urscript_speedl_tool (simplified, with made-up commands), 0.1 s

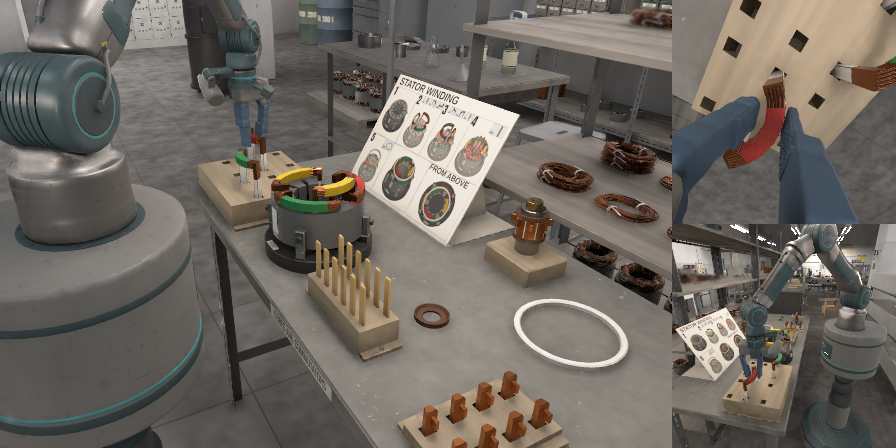R -218 436 1284, 0 100 -1, -73 0 -68, 28. Base. Camera 567, 0 46 89, 100 0 0

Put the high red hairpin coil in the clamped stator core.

speedl(in_tool([0.000, 0.000, 0.000, 0.00, 0.00, 0.00]), a=5)
rq_move(177)
set_base([0.000, 0.000, 0.00])
